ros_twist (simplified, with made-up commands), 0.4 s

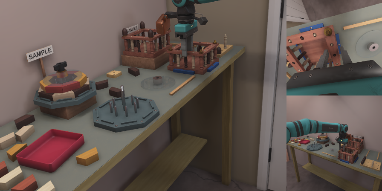R 747 53 947, 0 0 -100, -29 96 0, 37. Camera -127 950 1324, 73 -55 -41, -63 -77 -9

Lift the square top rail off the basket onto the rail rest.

twist: {linear: {x: 0.001, y: -0.002, z: -0.001}, angular: {x: 0.02, y: -0.01, z: 0.00}}
gripper: {position: 0.000}
